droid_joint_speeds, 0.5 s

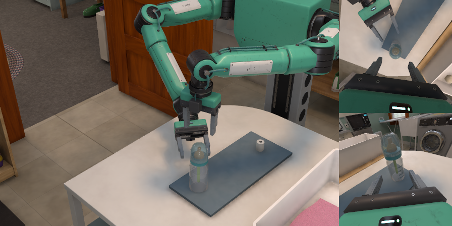R joints 96 16 -127 89 -25 -25 -47, 722 79 102, 64 69 -34, 73 -68 0, 78. L joints 101 15 -95 50 100 -95 -133, 773 133 260, 1 0 -100, -19 98 -1, 76. Torso joints 538. Base. Camera 1698 809 1065, -63 -54 -55, -64 77 -2

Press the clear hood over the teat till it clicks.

[0.08, 0.12, -0.04, 0.20, 0.02, -0.06, -0.04, 0.30, 0.01, 0.00, 0.01, -0.01, 0.00, -0.02, 0.00, 0.31, 0.000, 0.000, 0.000, 0.000]
